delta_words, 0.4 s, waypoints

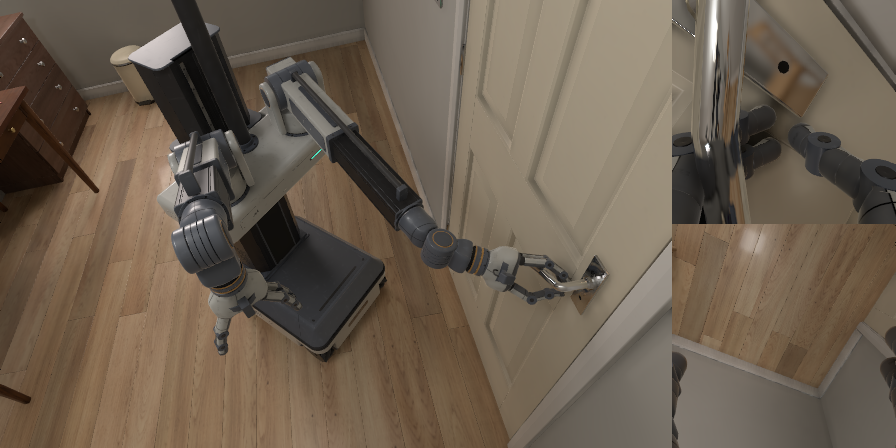R -244 664 323, 0 100 -1, 82 0 57, 126, tips 0 -75 146, 12 74 147, -12 74 147. L 326 786 419, 92 21 -32, -36 76 -54, 5, tips 0 11 145, 12 -14 148, -12 -9 146. Camera 1730, -12 77 62, 99 15 0

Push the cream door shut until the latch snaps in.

R left 1 tipaway 0 L right 18 down 3 near 1 tipnear 1 tipright 2 close 1t500500500i500507498m500494503
